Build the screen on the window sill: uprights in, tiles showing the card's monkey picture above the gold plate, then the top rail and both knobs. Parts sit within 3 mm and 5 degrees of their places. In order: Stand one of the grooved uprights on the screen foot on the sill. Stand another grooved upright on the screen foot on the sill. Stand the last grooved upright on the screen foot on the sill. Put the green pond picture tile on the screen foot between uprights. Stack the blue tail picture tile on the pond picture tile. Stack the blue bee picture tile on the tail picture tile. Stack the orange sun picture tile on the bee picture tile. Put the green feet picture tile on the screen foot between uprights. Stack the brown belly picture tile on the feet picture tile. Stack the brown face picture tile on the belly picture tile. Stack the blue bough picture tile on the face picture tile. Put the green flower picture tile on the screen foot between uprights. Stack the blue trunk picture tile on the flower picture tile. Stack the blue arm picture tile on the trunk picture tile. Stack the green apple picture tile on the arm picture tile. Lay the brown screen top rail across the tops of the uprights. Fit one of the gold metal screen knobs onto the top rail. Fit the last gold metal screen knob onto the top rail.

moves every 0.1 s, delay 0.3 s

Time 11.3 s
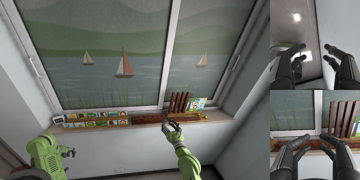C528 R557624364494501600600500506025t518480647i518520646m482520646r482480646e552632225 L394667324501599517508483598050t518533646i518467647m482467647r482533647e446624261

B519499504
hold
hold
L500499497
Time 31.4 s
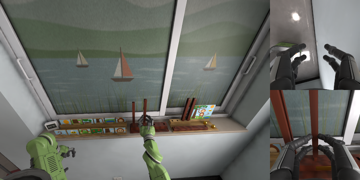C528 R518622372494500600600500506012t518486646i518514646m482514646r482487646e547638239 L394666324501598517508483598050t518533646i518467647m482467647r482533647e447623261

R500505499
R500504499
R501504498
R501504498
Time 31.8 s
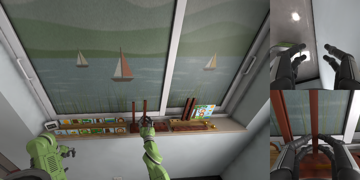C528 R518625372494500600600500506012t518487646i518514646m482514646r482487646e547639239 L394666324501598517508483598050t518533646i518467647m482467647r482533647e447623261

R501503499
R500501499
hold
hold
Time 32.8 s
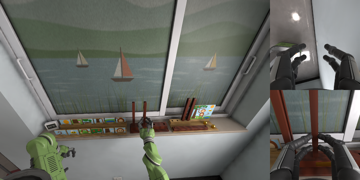C528 R518627372494500600600500506013t518486646i518515646m482515646r482486646e547640238 L394666324501598517508483598050t518533646i518467647m482467647r482533647e447623261

R505500483t500498500i500502500m500502500r500498500
R513499483t500496500i500504500m500503500r500496500
R523499486t500496500m500503500r500496500
R534499493
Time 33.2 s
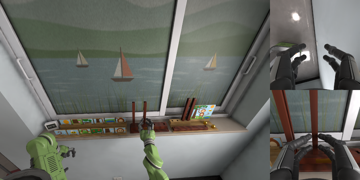C528 R518627368494500600600500506017t518484647i518517647m482517647r482484646e549641234 L394666324502598517508483598050t518533646i518467647m482467647r482533647e447623261

R541499500
R541499504r500499500
R537500505
R534500505
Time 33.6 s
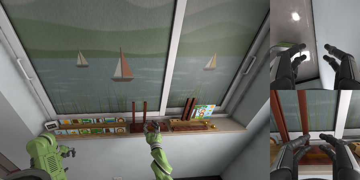C528 R531627365494500600600500506024t518480647i518520647m482520647r482480646e551638228 L394666324502598517508483598050t518533646i518467647m482467647r482533647e447623262

R535499505500501500500
R536499505
R537499506
R542499507
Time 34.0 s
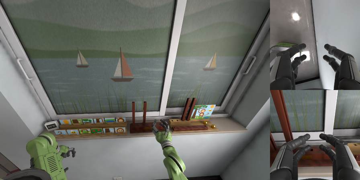C528 R546627368494500600600501506024t518480647i518520647m482520647r482480646e552632228 L394666324502598517508483598050t518533646i518467647m482467647r482533647e447623262

R548499507
R551499508
R552499508
R553499508501501500500
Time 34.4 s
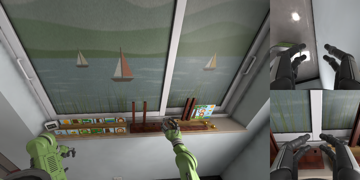C528 R563627371494500600600500506024t518480647i518520647m482520647r482480646e553639233 L394666324502598517508483598050t518533646i518467647m482467647r482533647e447623261

R552499508
R546499507500501500500
R539499505
R528500503
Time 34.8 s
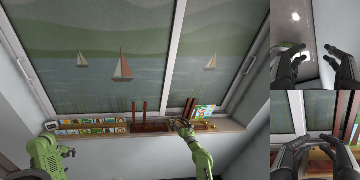C528 R588627375495499600600500505024t518480647i518520647m482520647r482480646e559642242 L394666324501598517508483598050t518533646i518467647m482467647r482533647e447623261

R517499502
R508499500
R503499500
hold
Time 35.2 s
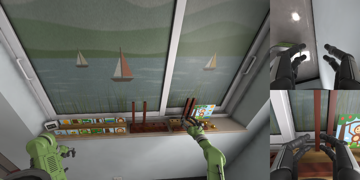C528 R597627377495500600600500505024t518480647i518520647m482520647r482480646e564641248 L394666324501598517508483598050t518533646i518467647m482467647r482533647e447623261

hold
hold
hold
hold
hold
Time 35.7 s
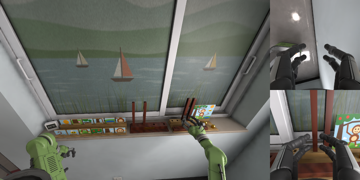C528 R598627377495500600600500505024t518480647i518520647m482520647r482480646e565641248 L394666324501598517508483598050t518533646i518467647m482467647r482533647e447623261

hold
R500499502
R499499506
R499499510
R500500512
R500500511
R500499508
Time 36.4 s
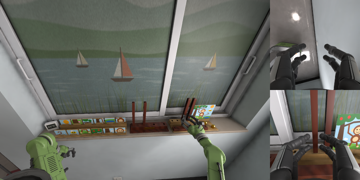C528 R598627381495500600600500505024t518480647i518520647m482520647r482480646e565640250 L394666324501598517508483598050t518533646i518467647m482467647r482533647e447623261

R500499503
hold
hold
R500499500t500505500i500495500m500495500r500504500
